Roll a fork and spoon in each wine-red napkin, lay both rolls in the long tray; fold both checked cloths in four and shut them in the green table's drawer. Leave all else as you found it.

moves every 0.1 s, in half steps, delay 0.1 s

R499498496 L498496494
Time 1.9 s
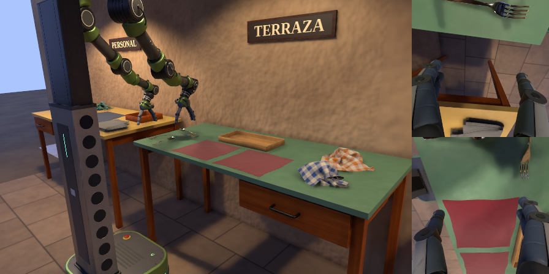C515 R469598721500600500568500573126t500425646i512574647m488574647e448515658 L394612789500600500432500427126t500575645i512426647m488426647e373512735

E492499
E470498
E439495
E405493
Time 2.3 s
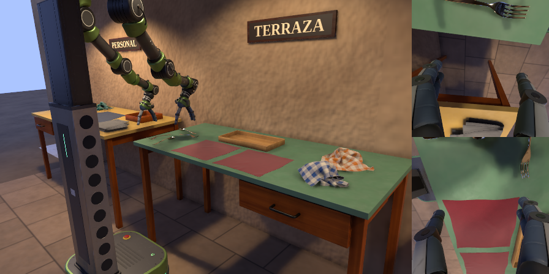C515 R469598721500600500568500573126t500425646i512574647m488574647e449515658 L394612789500600500432500427126t500575645i512426647m488426647e373511735

E375490
E355489
E345488
E348488
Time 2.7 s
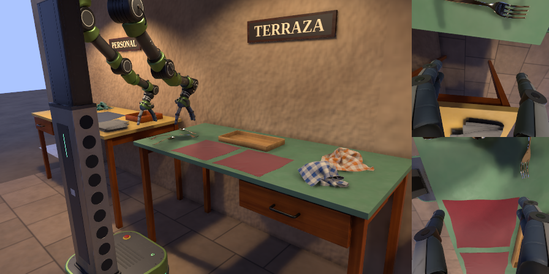C515 R469598721500600500568500573126t500425646i512574647m488574647e448515658 L394612789500600500432500427126t500575645i512426647m488426647e373511735

E363489
E388491
E422494
hold
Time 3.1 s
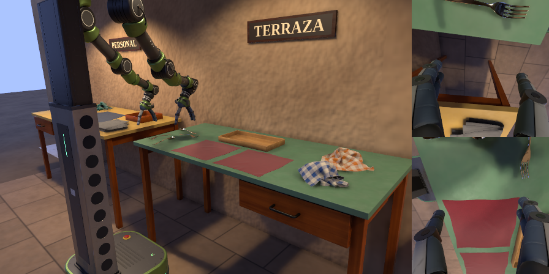C515 R469598721500600500568500573126t500425646i512574647m488574647e448515658 L394612789500600500432500427126t500575645i512426647m488426647e373511735

hold
hold
hold
hold
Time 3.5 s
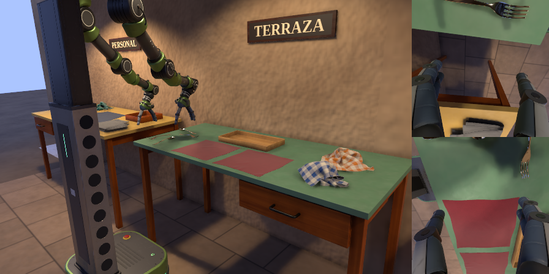C515 R469598721500600500568500573126t500425646i512574647m488574647e449515658 L394612789500600500432500427126t500575645i512426647m488426647e373511735

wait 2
R500498496502498498500 L499494492502504498500
R500500498506494494500 L499492488504508498500
R502500498511490489500 L499490482506516496500
R502502498513484485500 L500486476508522495500
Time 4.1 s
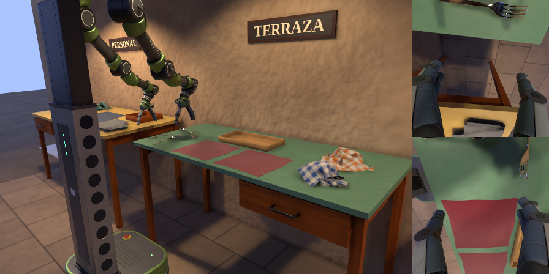C515 R469599721501600502567498574126t500425646i512574647m488574647e448516657 L394612788501600501430501428126t500575645i512426647m488426647e372514732

R504502500515478483500 L500484472508528495500
R504504502515472481500 L500482468508532495500
R502502502513466483500 L500484470508534497500
R502500504509462483500 L500486470506534498500
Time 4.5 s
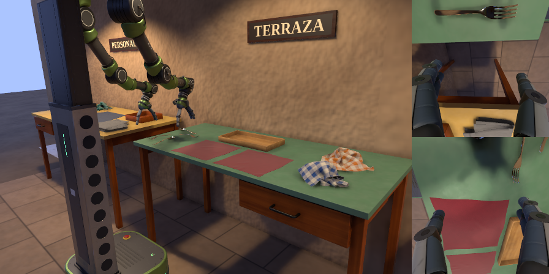C515 R470599722510599510556486581126t500425646i512574647m488574647e444521652 L395609784504600505420506440126t500575645i512426647m488426647e368524721

R502498502503460486500 L500488474506534498500
R502498504499458488500 L500488476504534500500
R500498502497456490500 L502488476502534502500
R500496502495456490500 L502488476502532502500
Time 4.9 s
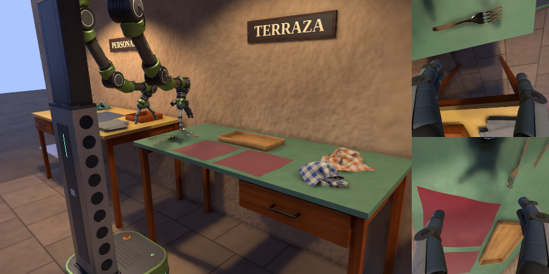C515 R470599723514598515535480591126t500425646i512574647m488574647e441524650 L395608780506600507410508457126t500575645i512426647m488426647e365530712

R500496502495454490500 L502488478502532502500
R500496502495454490500 L500490476502532502500
R502496502497454490500 L500490476502532502500
R500496502497456490500 L500490476502532502500
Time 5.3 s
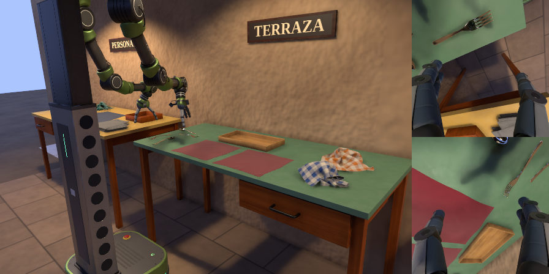C515 R470599724516597517510482598126t500425646i512574647m488574647e439524651 L395606777506600506404508474126t500575645i512426647m488426647e363533706

R500496502497456490500 L500490476504532502500
R500494502495456490500 L500490478504530502500
R500494502495456492500 L500490476502530502500
R500494504495456492500 L502490478502528502500
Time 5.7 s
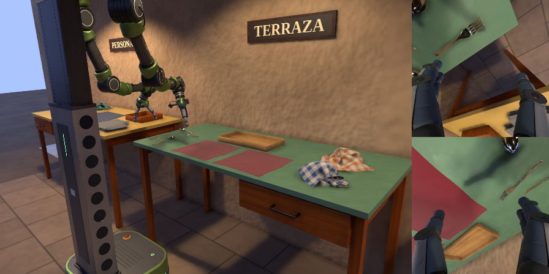C515 R470598725517597518484484597126t500425646i512574647m488574647e437525649 L395605774506600507401507492126t500575645i512426647m488426647e361536701

R500494504492454493500 L502490478502526502500
R498492504492454493500 L502490478502526502500
R500490504490454495500 L500488478502526502500
R498490504490456495500 L500488476502526502500
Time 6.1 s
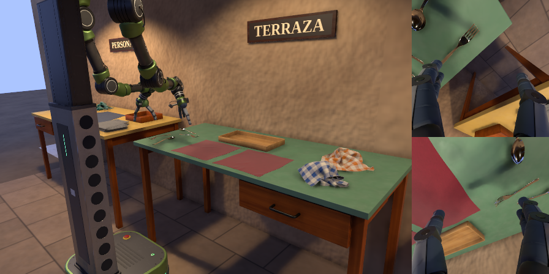C515 R470598726515597519459489591126t500425646i512574647m488574647e435526649 L395603771506600507400505507126t500575645i512426647m488426647e359537696

R498490504490456495500 L500488476502524502500
R498492504490456495500 L500490476502524502500
R498492504492456495500 L502490478502524500500
R500492504492454495500 L502490478502524500500
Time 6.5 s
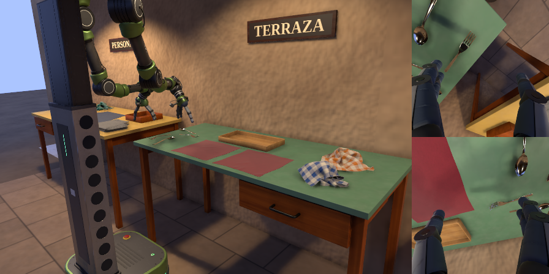C515 R470596727513598517438495578126t500425646i512574647m488574647e434527648 L395602767506600507402504521126t500575645i512426647m488426647e357539692

R498492504490454495500 L500490478502524502500
R498492504490454495500 L500488478502524502500
R498490504490456495500 L500490478502524502500
R498490504492456497500 L502488478502524502500
